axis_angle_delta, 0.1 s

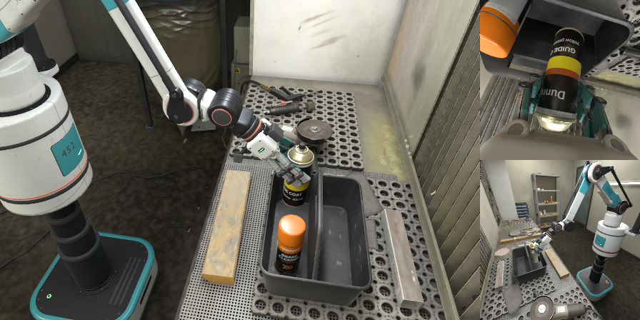R 832 -42 242, 75 0 -66, 0 100 -1, 66. Camera 793 -729 866, -13 74 -66, 99 17 0

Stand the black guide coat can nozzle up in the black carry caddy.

position: -0.1 0.0 -3.7; rotation: 0.10 0.99 -0.02 0.2; gripper: 5.6
